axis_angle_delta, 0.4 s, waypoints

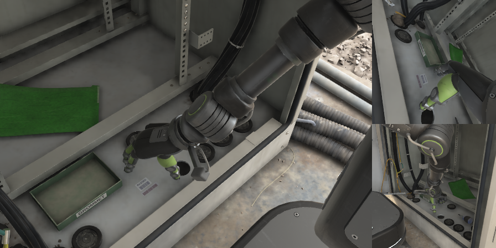R 461 -62 135, 4 -5 -100, 83 56 1, 83, tips 16 -2 114, 26 97 111, 7 102 114, -12 46 69, -26 44 62. Camera 88 234 807, 46 -48 -74, -69 -72 4

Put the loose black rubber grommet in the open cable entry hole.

position: 0.9 -0.3 0.0; rotation: -0.03 0.06 1.00 3.8; gripper: 7.5; thumb: 0.0 0.5 0.0; index: 0.0 -0.5 0.2; middle: 0.0 -0.5 0.0; ring: 0.0 0.0 -0.5; little: 0.0 0.0 -0.4
